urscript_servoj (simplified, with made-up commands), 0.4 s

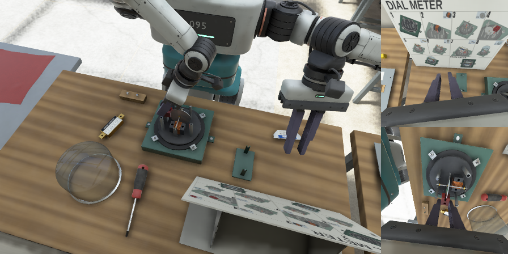R joints 139 -4 -122 107 -45 78 171, 319 -68 986, -1 -42 -91, 100 -2 0, 23. L joints 100 68 -68 125 -90 104 65, 422 302 1075, 38 6 -92, 16 -99 0, 22. Torso joints 338. Base. Camera 747 111 1586, -53 -11 -84, -22 97 1
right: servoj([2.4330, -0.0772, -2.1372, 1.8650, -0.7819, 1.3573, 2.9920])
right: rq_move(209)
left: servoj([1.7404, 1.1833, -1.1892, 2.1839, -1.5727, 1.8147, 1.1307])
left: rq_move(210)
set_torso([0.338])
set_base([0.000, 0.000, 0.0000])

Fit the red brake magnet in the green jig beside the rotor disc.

right: servoj([2.4194, -0.0874, -2.1488, 1.8703, -0.7923, 1.3355, 3.0017])
right: rq_move(254)
set_base([0.000, 0.000, 0.0001])
